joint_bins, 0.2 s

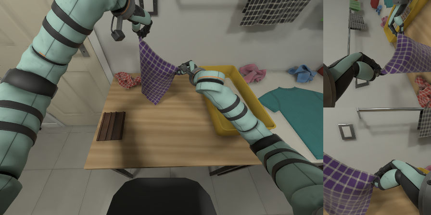R joints 45 31 -28 116 34 -84 121, 584 -72 226, 48 65 -59, 86 -47 17, 0, tips 13 36 103, 17 43 105, 3 44 104. L joints 84 38 -32 96 86 -107 21, 595 76 368, 52 28 -81, -49 87 -2, 0, tips 12 -45 100, 18 -46 105, 4 -43 103. Torso joints 235. Base. Head 0 46. Camera 144 0 550, 59 0 -81, 0 -100 0

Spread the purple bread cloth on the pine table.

137 137 132 127 151 120 117 0 128 128 128 128 128 128 128 128 128 125 128 131 127 125 128 149 0 128 128 128 128 128 128 128 128 128 128 128 128 128 128 128
